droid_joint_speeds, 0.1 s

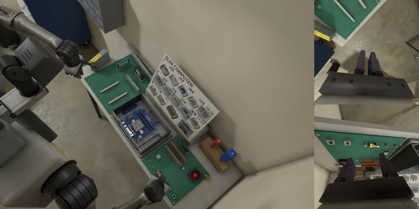R joints -19 8 31 129 29 -92 -23, 305 -409 95, 42 5 -91, -11 99 0, 62. L joints 119 52 -125 131 -84 70 6, 390 231 324, 0 0 -100, -91 -41 0, 12. Torso joints 467. Base. Camera 135 -412 1254, 38 23 -90, 65 -76 8

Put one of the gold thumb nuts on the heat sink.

[0.55, 0.03, 0.08, -0.42, -0.26, -0.35, 0.61, 0.42, 0.00, -0.02, 0.01, -0.04, 0.01, 0.00, -0.02, 0.87, -0.001, 0.000, 0.000, 0.00]
